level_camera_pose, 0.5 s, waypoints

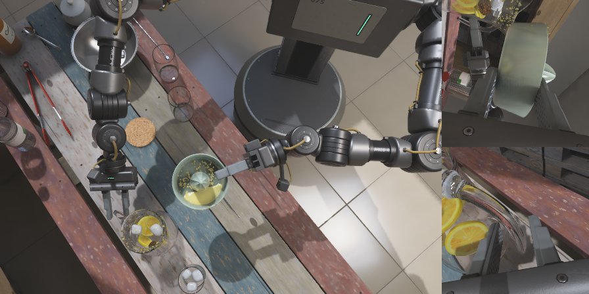R -264 971 78, 3 50 -87, -100 0 -4, 32. L 0 854 160, -93 1 -38, 7 -98 -20, 42. Camera 1073, 0 97 26, 100 0 0
R434743270503550413400500496032 L500713290407501462507402480042

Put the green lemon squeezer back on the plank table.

R442735285504550413400501496032 L515731298409499458505400491032
